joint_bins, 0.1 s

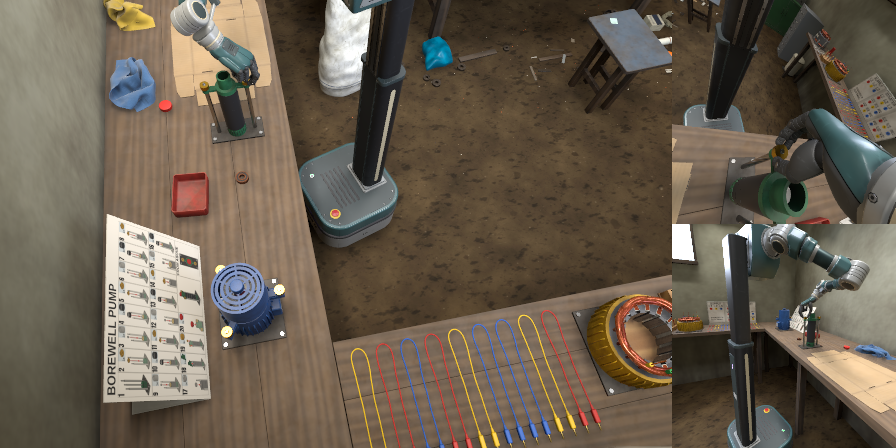R joints 53 44 -74 108 99 -79 -78, 354 -53 1029, -1 0 -100, -72 70 1, 17, tips 15 31 124, 23 62 125, 6 63 125, -9 40 60, -21 39 54. Torso joints 896. Base. Camera 603 885 2036, -23 -37 -90, -88 48 3

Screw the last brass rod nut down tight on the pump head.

125 132 130 131 125 135 137 5 128 128 128 128 128 128 128 128 128 128 129 127 128 129 126 128 128 128 128
